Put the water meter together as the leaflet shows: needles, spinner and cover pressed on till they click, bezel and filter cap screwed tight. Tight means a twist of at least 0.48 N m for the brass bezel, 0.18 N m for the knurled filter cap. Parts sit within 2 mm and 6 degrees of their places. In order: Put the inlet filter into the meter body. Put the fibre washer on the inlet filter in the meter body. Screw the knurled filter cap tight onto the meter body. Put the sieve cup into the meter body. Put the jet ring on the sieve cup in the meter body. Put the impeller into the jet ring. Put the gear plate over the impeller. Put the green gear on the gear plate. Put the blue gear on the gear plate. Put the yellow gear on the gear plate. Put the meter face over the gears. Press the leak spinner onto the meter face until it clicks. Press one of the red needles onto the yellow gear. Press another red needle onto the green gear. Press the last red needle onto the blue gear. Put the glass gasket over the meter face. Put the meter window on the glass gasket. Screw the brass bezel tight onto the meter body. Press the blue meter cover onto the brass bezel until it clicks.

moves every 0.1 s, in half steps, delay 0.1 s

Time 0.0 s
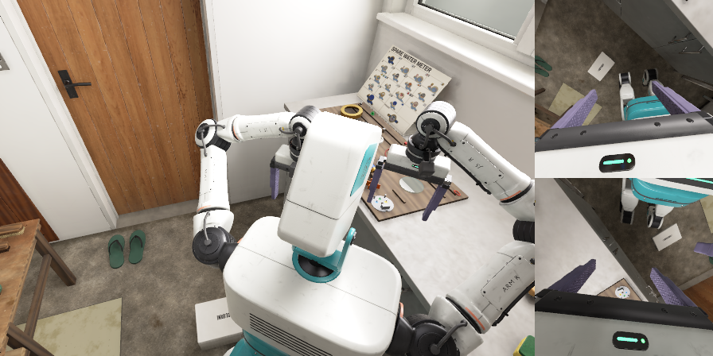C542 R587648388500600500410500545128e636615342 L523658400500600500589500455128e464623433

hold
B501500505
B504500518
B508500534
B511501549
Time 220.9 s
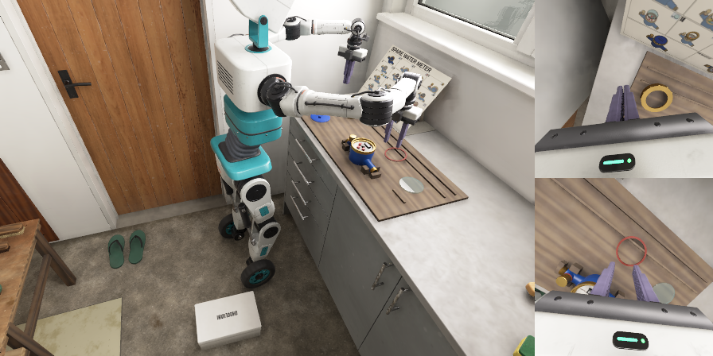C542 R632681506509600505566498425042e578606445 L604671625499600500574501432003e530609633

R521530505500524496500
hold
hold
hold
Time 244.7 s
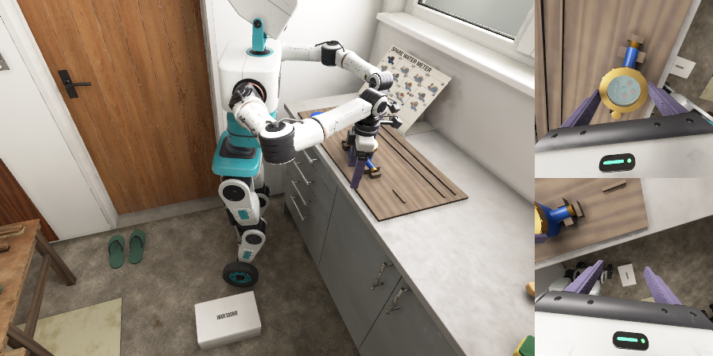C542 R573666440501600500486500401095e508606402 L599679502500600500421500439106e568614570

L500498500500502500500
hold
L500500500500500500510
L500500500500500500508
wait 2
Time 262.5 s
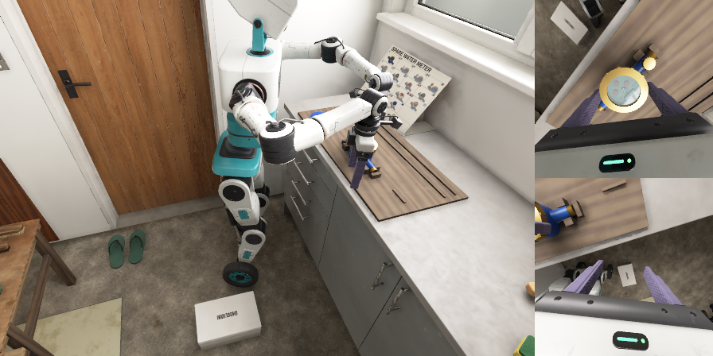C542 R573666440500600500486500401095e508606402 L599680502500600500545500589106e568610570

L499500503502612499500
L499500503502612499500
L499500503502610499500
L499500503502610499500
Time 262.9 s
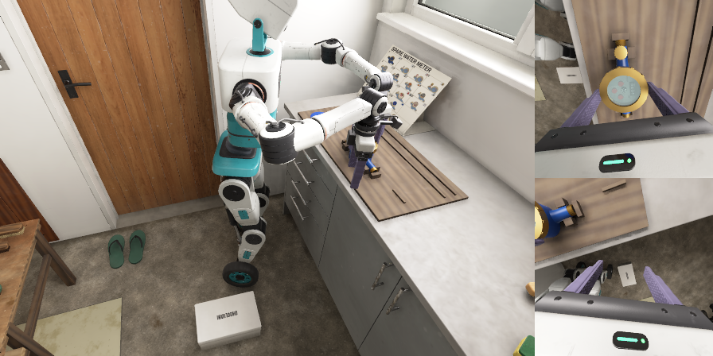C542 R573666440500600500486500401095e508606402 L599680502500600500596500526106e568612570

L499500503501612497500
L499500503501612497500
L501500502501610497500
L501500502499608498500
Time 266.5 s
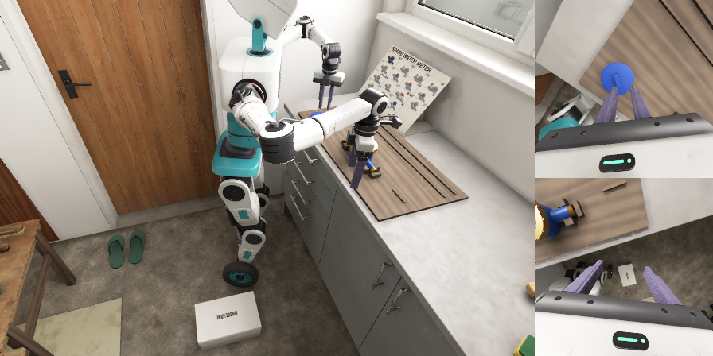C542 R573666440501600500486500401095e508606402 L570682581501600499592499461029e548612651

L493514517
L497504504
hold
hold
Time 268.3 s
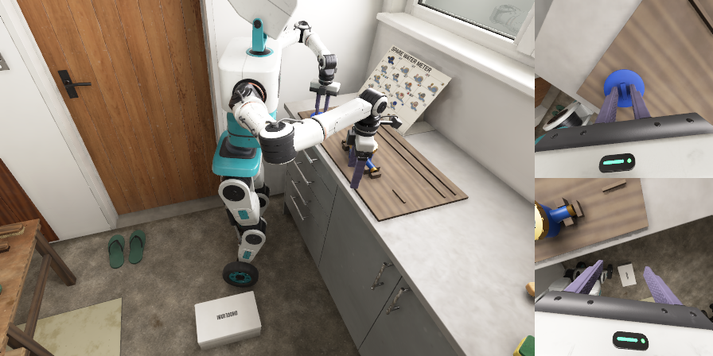C542 R573666440501600500486500401095e508606402 L569695583500600500591500459017e545619654

hold
hold
L500502500500500500496
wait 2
L500488500
L502472492500498500500
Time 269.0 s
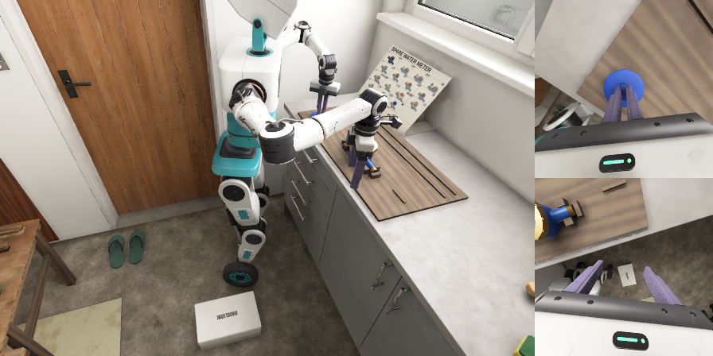C542 R573666440501600500486500401095e508606402 L569695583500600500591500459011e545619654

L512454464500492500500
L524448435501486502500e553466447
L534452411501480502500e567462421
L539462400500476500500
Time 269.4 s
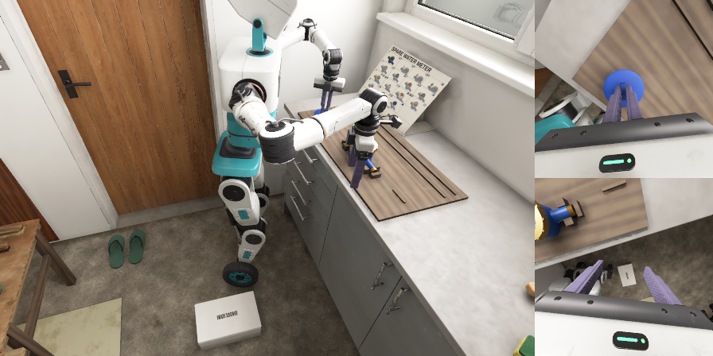C542 R573666440501600500486500401095e508606402 L572685573499600501594501466011e551614648

L541466394499472498500
L542468392499468498500
L542468392499468498500
L540468392499468498500
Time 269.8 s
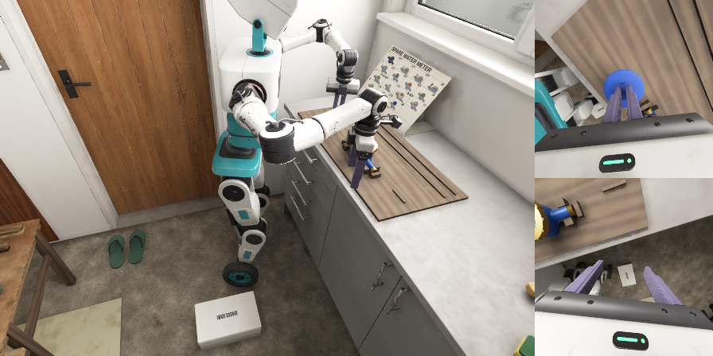C542 R573666440501600500486500401095e508606402 L581678550499600502599501488011e565609626

L540468392497468499500
L543470393499468498500
L545476392499470498500
L544482391498472496500
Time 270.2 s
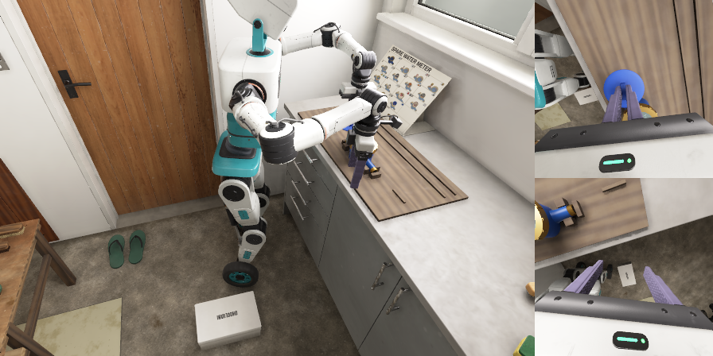C542 R573666440501600500486500401095e508606402 L590671527498600502599502512011e571606601

L540488397498476496500
L537494408498482496500
L529504435498488496500
L519510463
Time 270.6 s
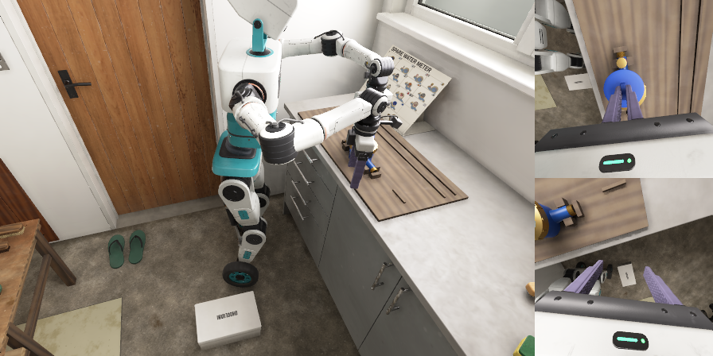C542 R573666440501600500486500401095e508606402 L597669505498600501596502528011e568606575

L512508484499498498500
hold
hold
hold
hold
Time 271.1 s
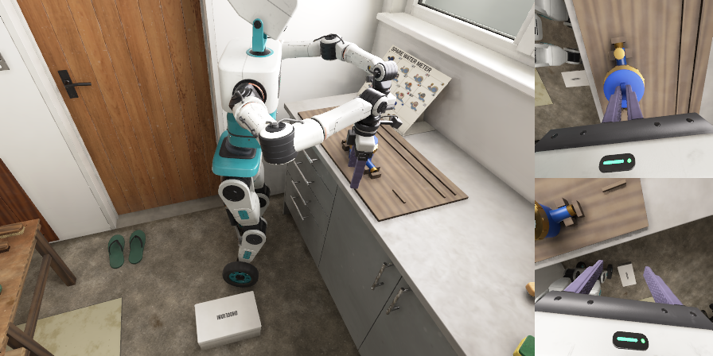C542 R573666440501600500486500401095e508606402 L599670502499600501596501529011e567607569

L499512503499498498500
L499524503
L499526503
L500518500
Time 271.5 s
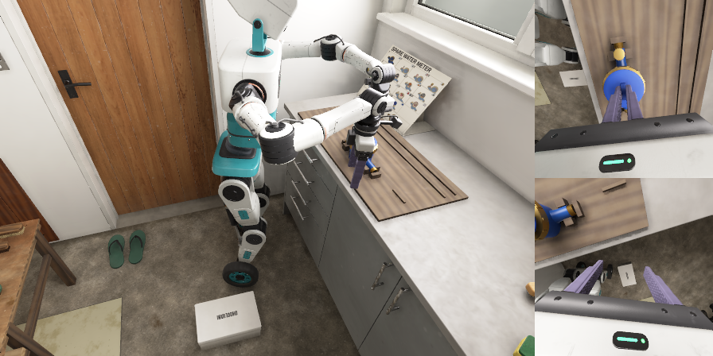C542 R573666440501600500486500401095e508606402 L599674502500600500595500530011e567608570

L502508499
L501504502
hold
hold
L501508502
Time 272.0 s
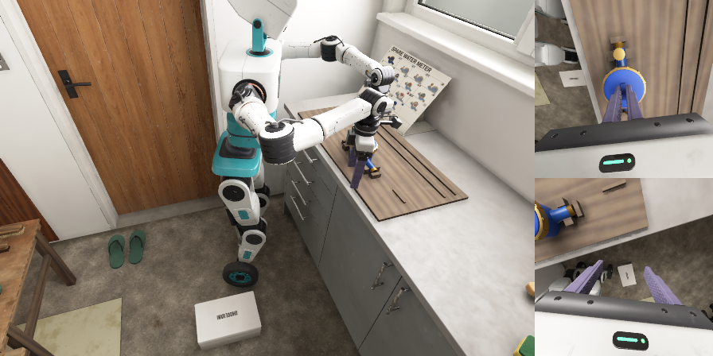C542 R573666440501600500486500401095e508606402 L599675502500600500595500530011e568609570

L501512502
L501516502
L501520502
L501522502
L501526502
L501528502
L501530502
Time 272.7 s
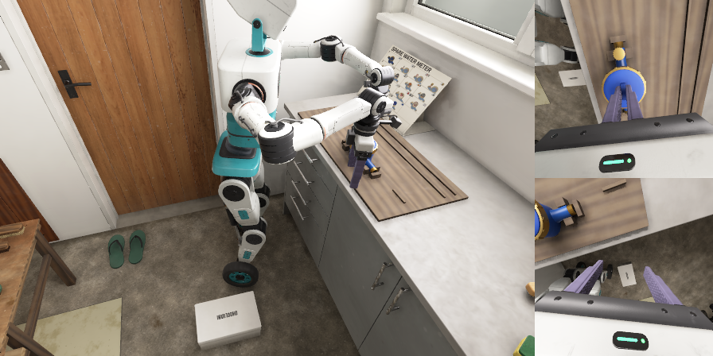C542 R572666440501600500486500401095e508606402 L599675502500600500595500530011e568610570

L501532502
L501530502
L501524502
L501516502
L501508502
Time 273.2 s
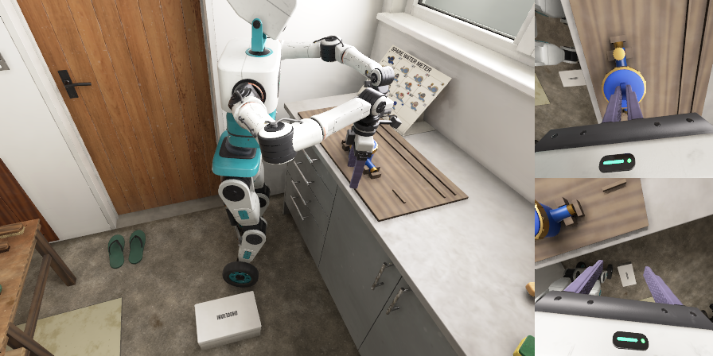C542 R572666440501600500486500401095e508606402 L599675502500600500595500530011e568610570

L501502502
L501498502
hold
L501496502
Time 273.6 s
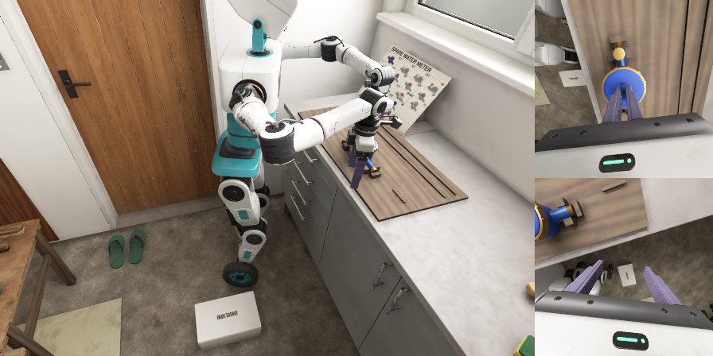C542 R573666440501600500486500401095e508606402 L599675502500600500595500530011e568609570

hold
hold
L501496502500500500511
hold
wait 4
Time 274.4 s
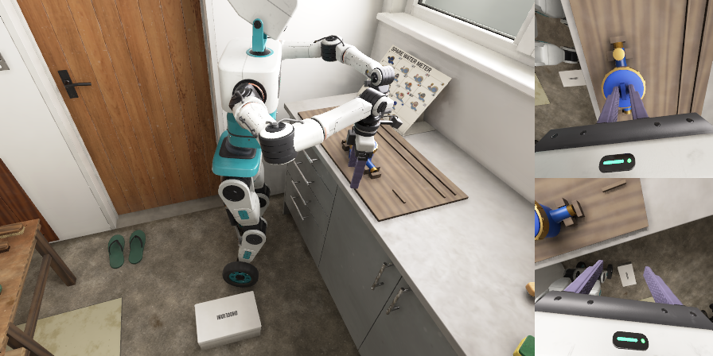C542 R573666440501600500486500401095e508606402 L599675502500600500595500531022e568609571

L499494498
L499482498
L501470511
L503462530
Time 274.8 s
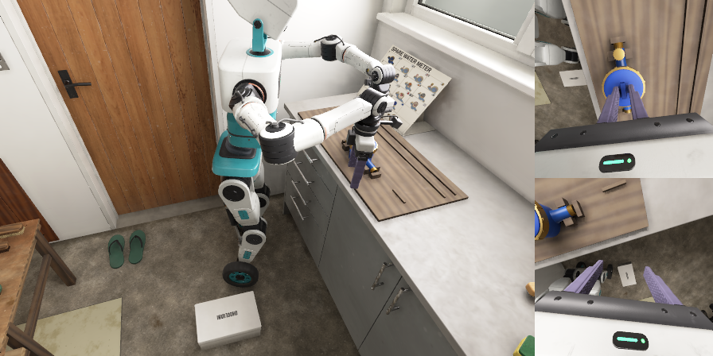C542 R573666440501600500486500401095e508606402 L599673502500600500595500530022e567608570

L504466559500500500538
L506476588e514476590
L506484605
L506486610
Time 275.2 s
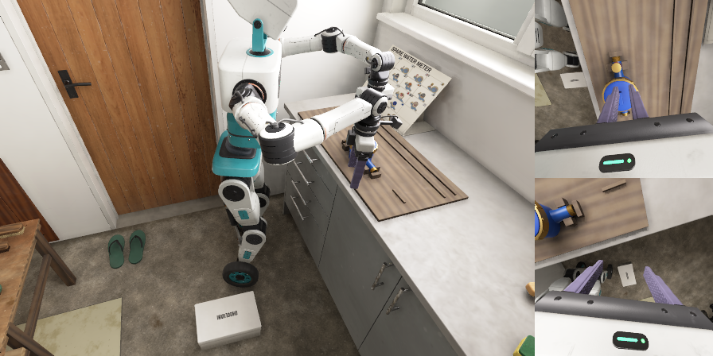C542 R573666440501600500486500401095e508606402 L600666514501600500595500530033e570603583

L506488605
L507490598
L506494579
L503496553
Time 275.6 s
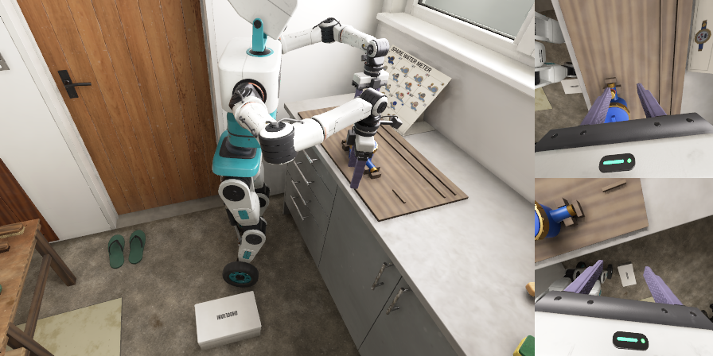C542 R573666440501600500486500401095e508606402 L602663537501600499595500530060e569602605

L502496529
L501498511
hold
hold
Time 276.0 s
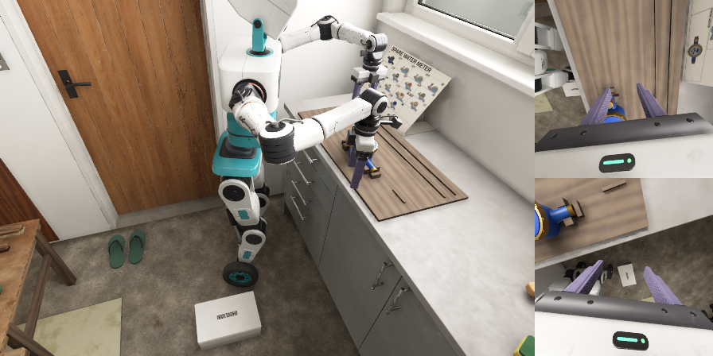C542 R573666440501600500486500401095e508606402 L602662545500600500595500530060e568602612

hold
hold
hold
hold
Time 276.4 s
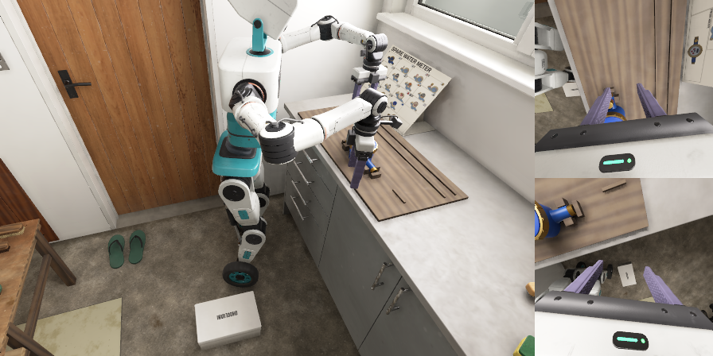C542 R573666440501600500486500401095e508606402 L602662545500600500595500530060e568602611

hold
hold
hold
hold
